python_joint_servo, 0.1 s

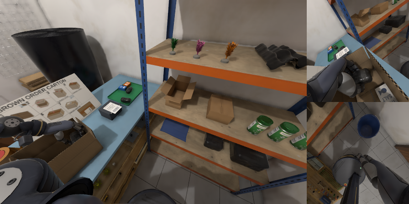R joints 55 124 -124 124 117 -31 52, 90 -381 811, 3 88 -47, 6 -47 -88, 30, tips 56 104 74, 27 144 97, 4 153 102, -18 145 97, -40 122 85. L joints 76 127 -101 120 122 -42 -45, 255 477 912, -6 -16 -98, -95 32 0, 38, tips 15 -23 124, 21 -74 126, 5 -77 126, -13 -80 122, -27 -75 109. Torso joints 684. Base. Head 17 43. Camera 129 25 1401, 70 22 -68, 30 -96 0
right.servo_j([0.967, 2.158, -2.164, 2.156, 2.036, -0.534, 0.899])
right.gripper.move(0.030)
right.move_thumb(0.056, 0.104, 0.074)
right.move_index(0.027, 0.144, 0.097)
right.move_middle(0.004, 0.153, 0.102)
right.move_ring(-0.018, 0.145, 0.097)
right.move_little(-0.040, 0.122, 0.085)
left.servo_j([1.334, 2.215, -1.760, 2.089, 2.131, -0.729, -0.779])
left.gripper.move(0.038)
left.move_thumb(0.015, -0.023, 0.124)
left.move_index(0.021, -0.074, 0.126)
left.move_middle(0.005, -0.077, 0.126)
left.move_ring(-0.013, -0.080, 0.122)
left.move_little(-0.027, -0.075, 0.109)
torso.move(0.684)
base.move(0.000, 0.000, 0.000)
head.move(0.300, 0.749)

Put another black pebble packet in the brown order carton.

right.servo_j([0.967, 2.157, -2.164, 2.155, 2.037, -0.534, 0.899])
right.gripper.move(0.029)
right.move_thumb(0.056, 0.104, 0.075)
left.servo_j([1.357, 2.150, -1.909, 2.054, 2.112, -0.611, -0.833])
left.gripper.move(0.023)
left.move_thumb(0.014, -0.043, 0.118)
left.move_index(0.020, -0.061, 0.123)
left.move_middle(0.005, -0.073, 0.125)
left.move_ring(-0.013, -0.078, 0.122)
left.move_little(-0.026, -0.074, 0.109)
head.move(0.298, 0.749)
